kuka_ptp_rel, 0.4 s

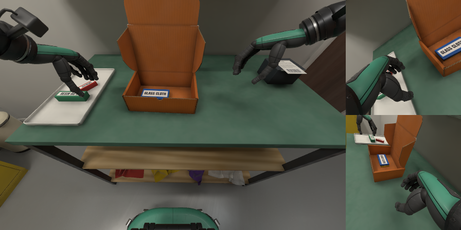R joints 87 66 -49 96 113 -78 -9, 542 -228 950, -20 30 -93, 71 70 7, 45, tips 15 17 124, 21 77 125, 4 76 125, -12 77 122, -28 80 109. L joints -23 99 55 122 84 -64 43, 528 274 926, 2 -12 -99, -100 5 -3, 67, tips 15 -6 124, 21 -88 126, 4 -87 125, -13 -88 122, -27 -86 110. Torso joints 121. Base. Head 0 33. Camera 216 0 1146, 64 0 -77, 0 -100 0

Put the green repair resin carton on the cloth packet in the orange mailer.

L: PTP_REL {A1 1.76, A2 -9.20, A3 -2.24, A4 -6.29, A5 -1.04, A6 -1.62, A7 -10.93}
L: GRIP(66.8)
